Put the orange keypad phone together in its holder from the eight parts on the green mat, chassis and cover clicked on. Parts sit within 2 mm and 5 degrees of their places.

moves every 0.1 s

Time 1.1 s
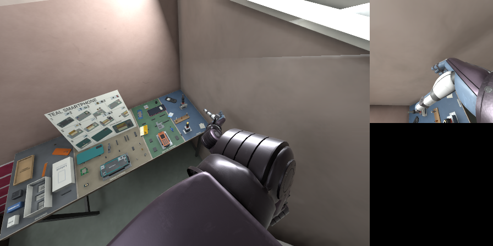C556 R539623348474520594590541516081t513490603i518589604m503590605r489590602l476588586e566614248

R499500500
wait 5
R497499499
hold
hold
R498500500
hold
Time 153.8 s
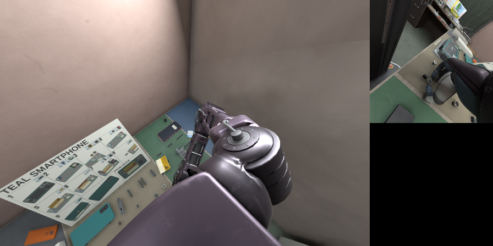C557 R490676252500600500434500425012t514522590i514557591m505536562r492534555l482533550e528596322

hold
hold
hold
Rt500500501
Ri500500502
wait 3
Rt500505500i500495501
hold
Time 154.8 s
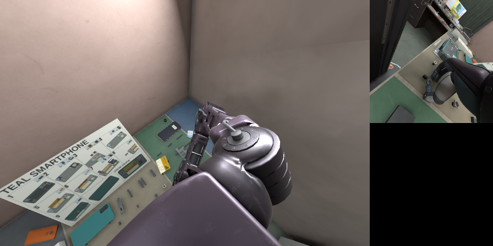C556 R490675252500600499434499425009t514524591i514555592m505536562r492534555l482533550e528596322

R501502499i501495500
R501502500501500500500i501494500
Ri501494500
Rt500497500
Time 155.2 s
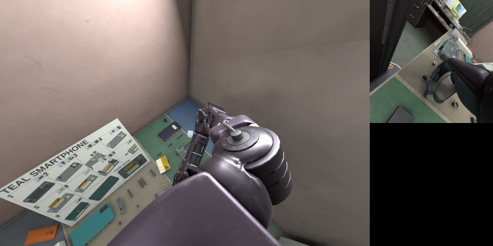C556 R490675252499600500434499425004t514527591i515551592m505536562r492534555l482533550e528597322

Rt500499499i500498499
Rt501503498i500497498m500500498r500500498l500500498
R501501500i500498498m500500497
Rt501505498i501497499r500500497
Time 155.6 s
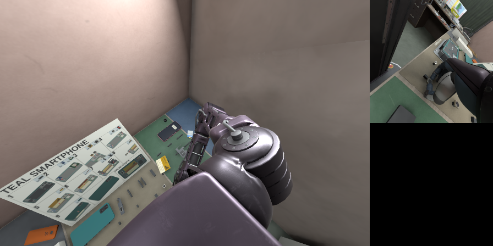C556 R490675252500600500434500425004t514526590i515550591m505536560r492534553l482533548e528597322

Rt501503499m500500497l500500498
Rt500502500i500498500m500500497r500500498
Rl500500498
Rr499501499
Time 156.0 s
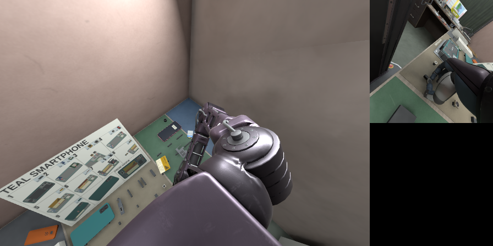C556 R490675252500600500434500425004t514527590i515550591m505536557r492534551l482533546e528597322

R499497500
R499494499
R499491499
R499490499t501503499i501498499
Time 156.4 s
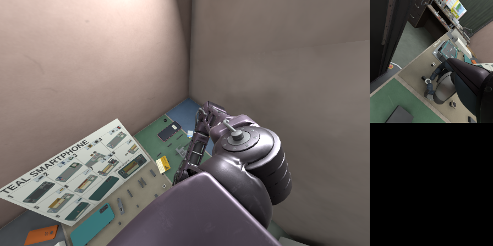C557 R490673252500600500434500425003t514527590i515549592m505536557r491534551l482533546e528596323

R500490500
R500490499
Ri500497499
hold
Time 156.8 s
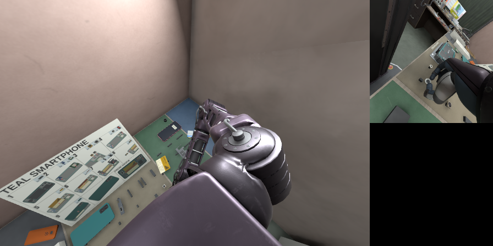C556 R490670252500600500434500425003t515527590i516549592m505536557r491534551l482533546e528594324

R499500500
hold
hold
hold
R497502501
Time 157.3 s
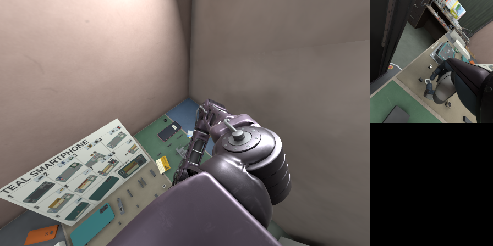C556 R490670252500600500434500425003t515527590i515549592m505536557r491534551l482533546e528594324

R495504501
R495507501
R498508500
R499508499
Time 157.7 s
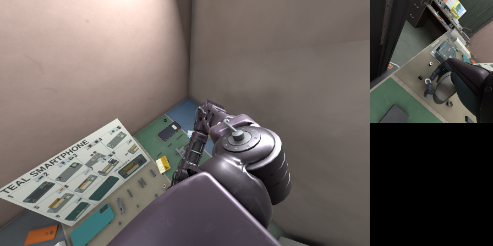C557 R489673253500600500434500425003t515527590i515549592m505536557r491534551l482533546e528595324

R500506499
hold
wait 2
Rt500501499i500499499
Rt501500500i500499500
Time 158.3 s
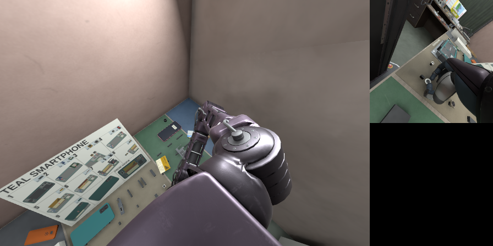C556 R489674253500600500434500425003t515527590i515549592m505536557r491534551l482533546e528596323

Rt500498500i500502500
Rt500495500i500505500
Ri499507500m500500501r500500501l500500501
Ri499506500m500500503r500500502
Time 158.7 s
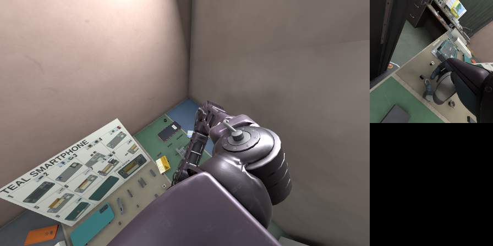C556 R489674253500600500434500425009t515524590i515553592m505536557r491534551l482533546e528596323

Rm500500504r500500503
Rm500500504r500500502l500500501
Rr500500502l500500501
Rm500500502
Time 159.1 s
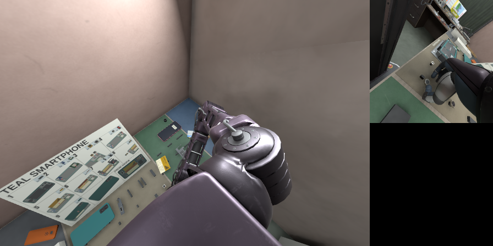C556 R489674253500600500434500425011t515522590i514556592m505536562r491534554l482533548e528596323

Rl501500501
Rr500500501l501500501
Rl501500501
Rl500500501
Rl500500501
Rl500500501
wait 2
R501503499
R502506498
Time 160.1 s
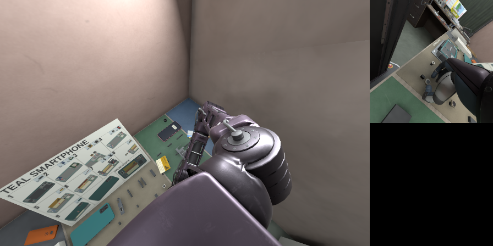C557 R489674253500600500434500425011t515522590i514556592m505536562r491534555l482533549e528596323

R502506498
R501504499
R500502499
hold
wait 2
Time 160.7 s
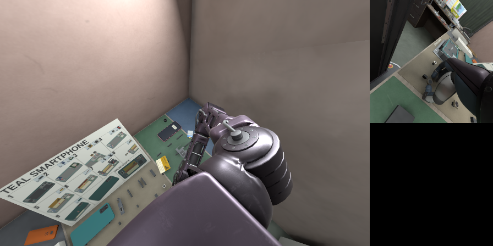C557 R490675252499600500434500425011t515522590i514556591m505536562r491534555l482533549e528597322

hold
Rt500505500i501496501
hold
Ri501495500
R501502500i500495500
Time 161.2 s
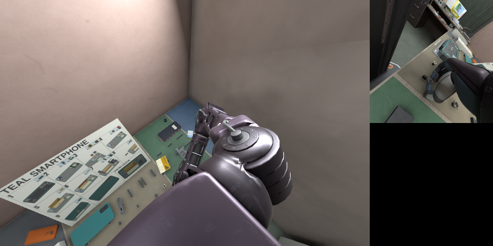C556 R490675252499600500434500425005t515527590i515553591m505536562r491534555l482533549e529597322

Ri500495500
Rt500497500i500499500
Rt500499499i500498499m500500499
Rt500502498i501497498m500500497r500500497l501500498
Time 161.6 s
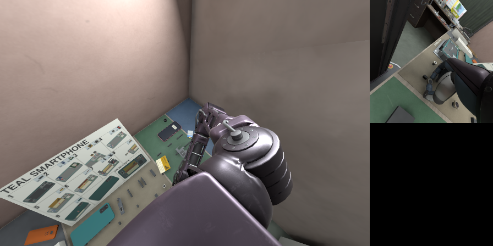C556 R490676252499600500434500425006t515525590i515551591m506536562r491534555l482533549e529597322

Rt500504499i501496499
Rm500500497
Rm500500497r500500498l500500498
Ri500496499r500500498
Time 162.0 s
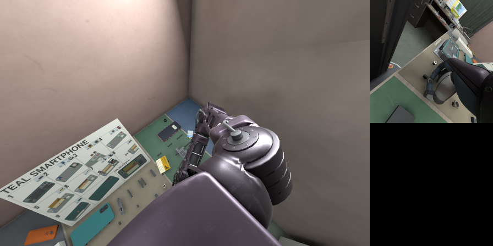C556 R490676252500600500434500425004t515527590i516550591m506536558r491534552l482533547e529597322

Rt500503499m500500497r500500498l500500498
R500499500r500500498l500501498
R500497500r500500498
R499494500m500501498r500501498
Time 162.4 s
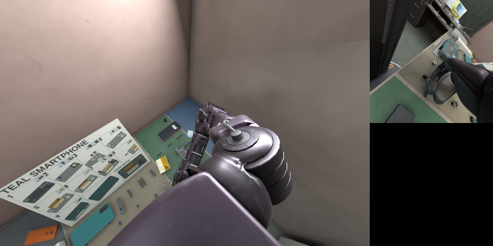C556 R490675253500600500434500425003t514527590i515550591m506536555r492534550l482534545e529596322

R499492499
R499490499t501504499i501496499l500500499
R499489499
R499490499
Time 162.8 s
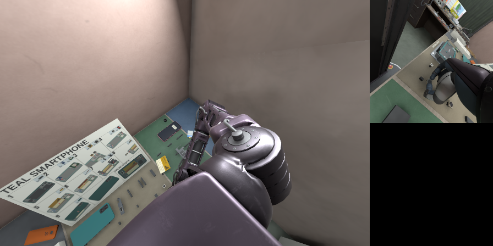C556 R490671253500600500434500425004t515527591i516549591m506537554r492535549l482534544e529595324

R500494499
hold
hold
R499500500
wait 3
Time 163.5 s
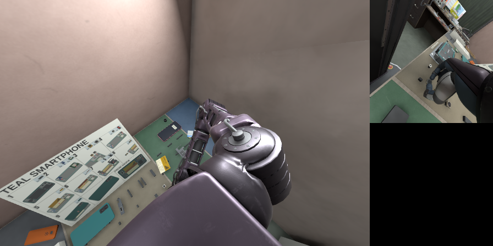C557 R490670252500600500434500425004t515527591i516549592m506537554r492535549l482534544e529594324

R499489499
R501478502500501503500
R509475514499502513500
R519481527499502522500
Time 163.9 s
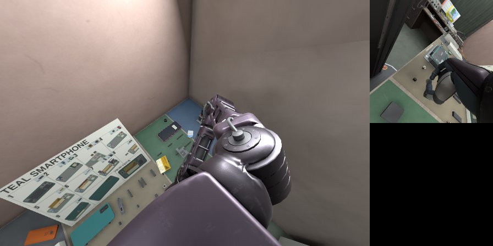C556 R492662256489599499433492427004t515527591i516549592m506537554r492535549l482534544e536591326

R528490538504502519500
R530498543509503509500
R527503545511504499500
R524504545510505491500
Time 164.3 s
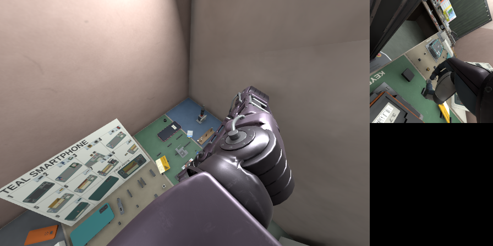C556 R502661274479597511431493428004t515527591i516549592m506537554r492535549l482534544e561579324

R521505544505505481500
R519506540500505476500e481472520
R514508530498504481500e483482514
R508510517498502490500t501505497r500501499e491494506
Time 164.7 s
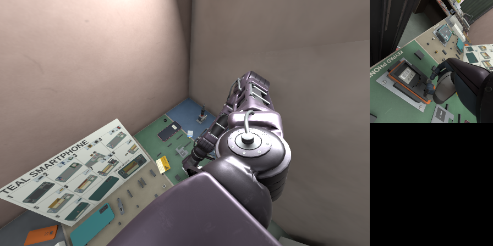C557 R511664288505599512427512433004t515527591i516549592m506537554r492535549l482534544e558569330

R504508507e497500501
R501503501500500498500e500502499
Re501501499
R499500499
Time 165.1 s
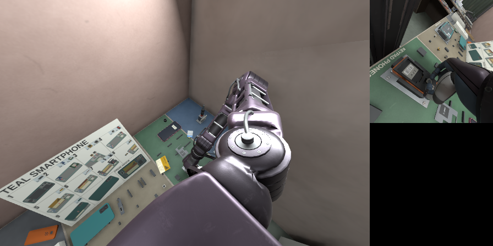C557 R511665289507599512427514433004t515527590i516549592m506537554r492536548l482534544e557569330

hold
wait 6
R500501499
R500502499
R500503500
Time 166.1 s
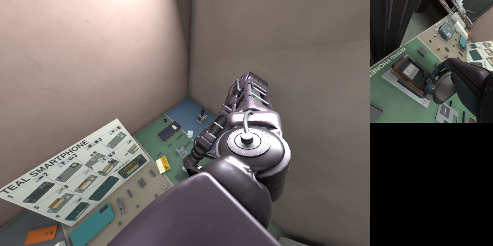C557 R512666289507599512427514433004t515527590i516549592m506537554r492536548l482534544e557570330

R499503500
hold
hold
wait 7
Rt500502499i500498499
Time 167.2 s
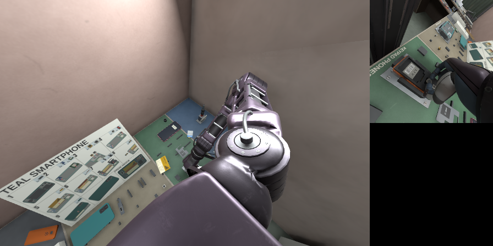C557 R511667289507599512427514433004t515527590i516549592m506537554r492536548l482534544e556570330

Rt499500500i500499500
Rt500498500i500502500
Rt500496500i500504500
hold
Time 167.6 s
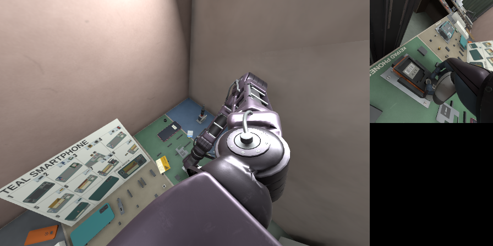C557 R511667289507599512427514433008t515524590i516552592m506537554r492536548l482534544e556570330

Rt500499500i499504500m500499503r500499502l500500501
R499499499i499502500m500500505r500498503l500500503e506501497
R499498499m500499506r500498503l500499502e507500497
R500496499m500500505r500499505l501498503
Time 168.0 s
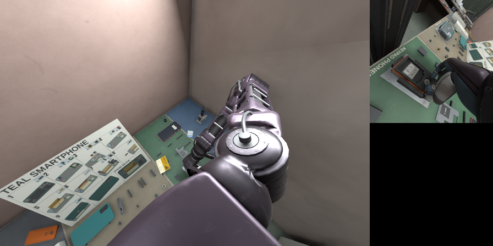C557 R511666289507599512427514433009t515524590i515554592m506536559r492534551l481534546e558571329

R500494499l501499503
R500494499m500500502
Rr500500502
Rl500500501
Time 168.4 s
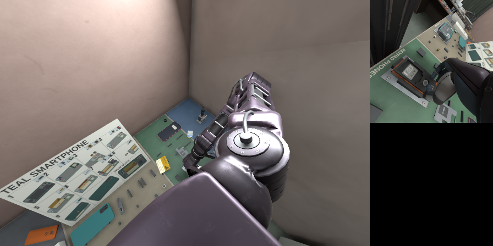C557 R512665289507599512427514433009t515524590i515554592m506536562r492534555l482533549e559569329

Rl500500501
Rl500500501
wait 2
R499490503501502501500t498489501i498511500e512493497
R499481509502504503500e521487493
R499482525507508510500e536484485
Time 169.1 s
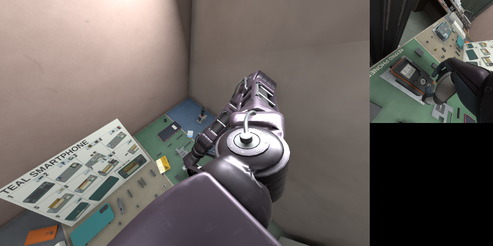C557 R512661291506599513425513435020t514517591i514562592m506536562r492534555l482533550e563567328

R499489541513513516500t500497499i500503499e540487479
R501494552514519516500t500499499e537491477
R501496554510523513500e524494483
R500497557505526510500e514497489
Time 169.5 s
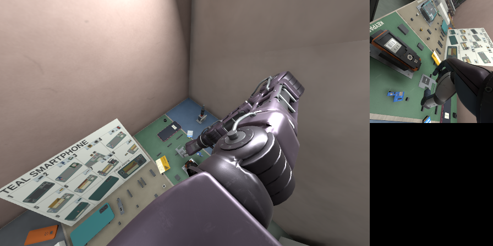C556 R511658310492595529410506456025t513513590i513565591m506536562r492534555l482533550e576563320

R497498557500527508500
R496500557493528505500
R496503555487527502500
R496509544483521500500
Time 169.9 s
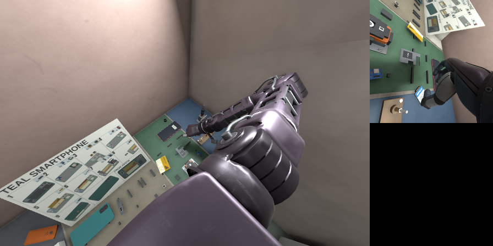C557 R511658333496597524400497493025t513513590i513565591m506536562r492534555l482533550e576563320

R496516532481516499500
R497519523483512498500
R498520512489508498500
R499518503495505499500
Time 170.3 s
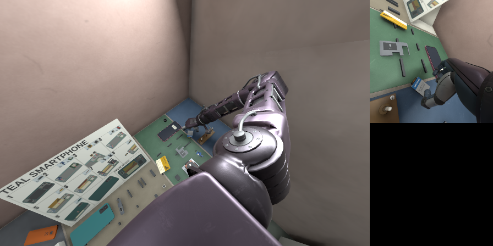C557 R511665342500600501401500511025t513513590i513565591m506536562r492534555l482533550e567566325

R500510498
hold
hold
hold
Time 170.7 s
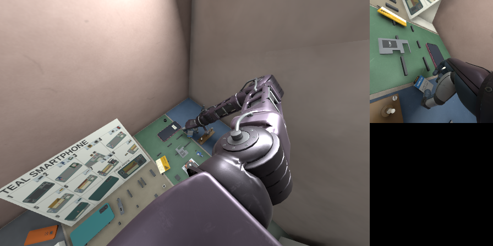C557 R511668342500600500401500514025t513513590i513565591m506536562r492534555l482533550e567569325

hold
hold
hold
R499507499
R499514500
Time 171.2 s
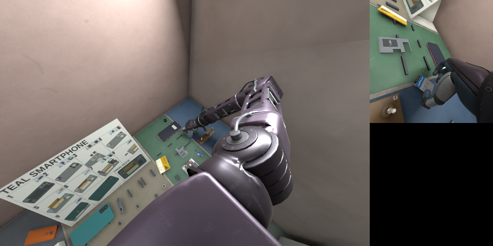C557 R510670342500600500401500513025t513513590i513565591m506536562r492534555l482533550e567570325

R499516500
R500513500
R499509499
R499506499
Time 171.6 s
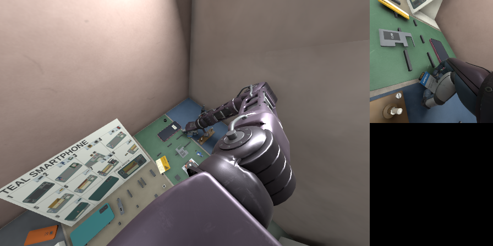C557 R510675342500600500401500513025t513513590i513565591m506536562r492534555l482533550e565575324

R499504499
hold
R500501500
hold
hold
Ri500501501
hold
Ri499501501
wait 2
Rt500504500i500496501
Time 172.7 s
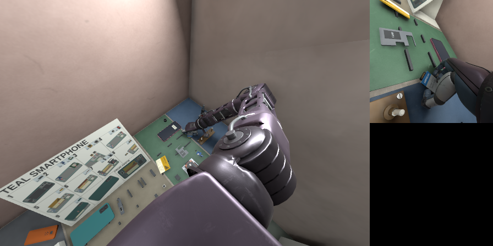C556 R510675342500600500401499513025t513513590i513565591m506536562r492534555l482533550e565576324

hold
Ri500495500
Ri501495500
Rt501502500i501495500
